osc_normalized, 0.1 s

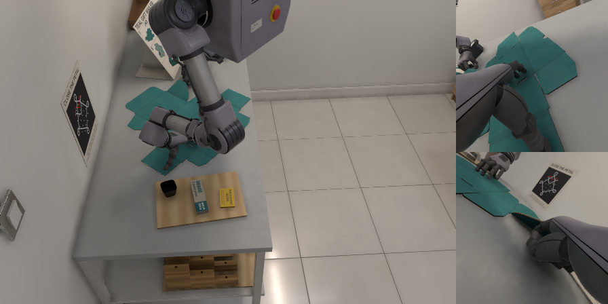R 437 -179 -13, 2 41 -91, 4 91 41, 0, tips 33 78 95, 26 110 121, 5 40 64, -11 38 58, -27 36 54. L 147 179 -5, 1 0 -100, -8 100 0, 96, tips 15 38 106, 29 -132 104, 5 -135 104, -19 -133 102, -45 -124 83. Base. Camera -674 860 1110, 45 -53 -72, -77 -64 -2

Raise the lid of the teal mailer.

[0.005, 0.051, -0.001, 0.000, 0.000, 0.000, 1.00, 0.000, 0.000, 0.000, 0.000, 0.000, 0.000, 0.000, 0.000, 0.000, 0.000, 0.000, 0.000, 0.000, 0.000, 0.000, 0.000, 0.000, 0.000, 0.000, 0.000, 0.000, -1.00, 0.000, 0.000, 0.000, 0.000, 0.000, 0.000, 0.000, 0.000, 0.000, 0.000, 0.000, 0.000, 0.000, 0.000, 0.000, 0.000, 0.000, 0.000]
